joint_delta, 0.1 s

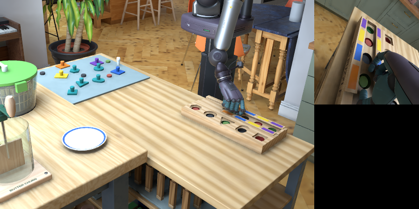R joints -60 65 -19 94 -62 -31 49, 388 436 29, 0 -1 -100, 25 97 -1, 27, tips 16 16 107, 17 73 107, 7 44 68, -10 41 60, -22 40 55. Torso joints 845. Base. Camera 1576 1157 751, -64 -62 -46, -71 70 4

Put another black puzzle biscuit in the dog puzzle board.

R500494500503496501503497t500503499i499500500m500500504r500498503l500500502 B500500500
